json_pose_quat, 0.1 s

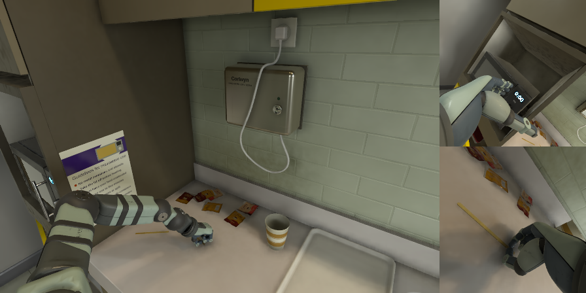R 462 -552 -3, 1 0 -100, 17 -99 0, 0, tips 15 30 90, 16 44 91, 6 37 56, -9 34 51. L 564 95 347, -1 -100 -1, -100 1 4, 81, tips 13 10 103, 18 -89 104, 3 -89 105, -11 -90 102. Camera -195 -344 707, 83 -37 -43, -42 -90 -4
{"right": {"position": [0.462, -0.552, -0.003], "rotation": [0.002, 0.997, 0.083, 0.006], "gripper": 0.000, "thumb": [0.015, 0.030, 0.090], "index": [0.016, 0.044, 0.091], "middle": [0.006, 0.037, 0.056], "ring": [-0.009, 0.034, 0.051]}, "left": {"position": [0.564, 0.095, 0.347], "rotation": [0.512, 0.509, -0.493, 0.485], "gripper": 0.081, "thumb": [0.013, 0.010, 0.103], "index": [0.018, -0.089, 0.104], "middle": [0.003, -0.089, 0.105], "ring": [-0.011, -0.090, 0.102]}}

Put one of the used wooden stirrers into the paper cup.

{"right": {"position": [0.462, -0.552, 0.003], "thumb": [0.015, 0.035, 0.088], "index": [0.017, 0.041, 0.089], "middle": [0.006, 0.037, 0.055], "ring": [-0.009, 0.034, 0.050]}, "left": {"position": [0.564, 0.095, 0.346]}}
